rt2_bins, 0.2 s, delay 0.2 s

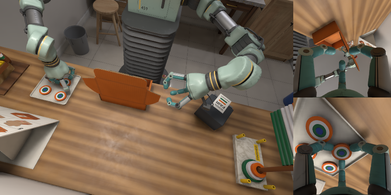R 563 -320 6, 0 -1 -100, -21 98 -1, 44, tips 0 -31 135, 26 14 132, -26 14 132. L 591 159 177, 7 -72 -69, 100 10 0, 38, tips 0 27 132, 23 -13 133, -24 -13 133. Base. Camera 889 94 633, -50 -1 -87, -21 97 11

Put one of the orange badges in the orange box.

0 126 136 158 129 127 124 202 128 128 128 128 128 128 128 128 128 128 128 128 128 128 128 187 128 128 128 128 128 128 128 128 128 128 128 128
